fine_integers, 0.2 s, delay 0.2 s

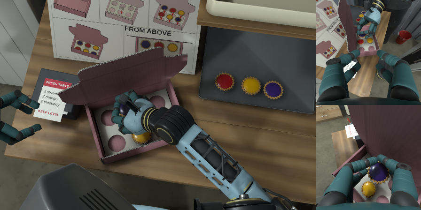R 415 -10 131, 42 60 -68, 82 -57 0, 0, tips 19 12 119, 19 27 131, -19 59 130, -19 -9 131. L 374 180 253, 6 -76 -64, -100 -8 0, 36, tips 19 26 131, 19 -26 131, -19 -26 131, -19 26 131. Base. Camera 33 -100 1255, 33 -1 -94, -8 -100 -2
41486,-1048,13125,-22882,-12028,-9978,0,1857,1185,11880,1857,2713,13111,-1857,5860,13021,-1857,-881,13127,37415,17970,25342,17780,-16443,8328,3555,1857,2589,13109,1857,-2586,13101,-1857,-2597,13119,-1857,2599,13114,0,0,0

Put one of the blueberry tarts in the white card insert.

41743,3679,11831,-22496,-12453,-9810,0,1857,1151,11834,1857,2696,13109,-1857,5140,13164,-1857,-186,12863,37424,18012,25331,17776,-16443,8334,3588,1857,2595,13112,1857,-2590,13097,-1857,-2600,13114,-1857,2559,13113,-1,1,0
